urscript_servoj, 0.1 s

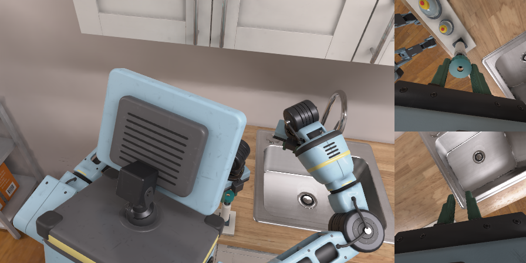R joints 122 42 -72 93 -94 103 49, 548 -246 309, 34 0 -94, 1 -100 1, 22. L joints 124 -5 -88 90 -76 91 152, 364 -115 185, 1 0 -100, 84 -55 1, 40. Torso joints 466. Base. Camera -195 -261 1040, 64 31 -70, 45 -89 2
servoj([2.1345, 0.7390, -1.2641, 1.6298, -1.6434, 1.8061, 0.8572]) # right
rq_move(204) # right
servoj([2.1558, -0.0837, -1.5295, 1.5637, -1.3231, 1.5878, 2.6477]) # left
rq_move(161) # left
set_torso([0.466])
set_base([0.000, 0.000, 0.0000])

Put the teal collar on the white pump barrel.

servoj([2.1350, 0.7380, -1.2643, 1.6297, -1.6436, 1.8067, 0.8580]) # right
servoj([2.1291, -0.0813, -1.5563, 1.5814, -1.3498, 1.5604, 2.6561]) # left
rq_move(175) # left
set_base([0.000, 0.000, 0.0002])
